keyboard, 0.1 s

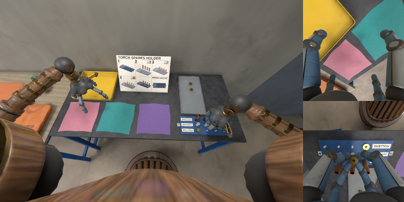R 396 733 263, 0 100 1, -68 0 73, 23, tips 0 -22 179, 23 0 178, 0 20 178, -21 0 179. L -424 680 441, 0 100 0, 100 0 -3, 195, tips 0 110 179, 110 0 179, 0 -110 179, -110 0 179. Base. Camera 848, 0 86 51, 100 0 0

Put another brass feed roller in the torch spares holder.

R> d1 f10 s4 x15
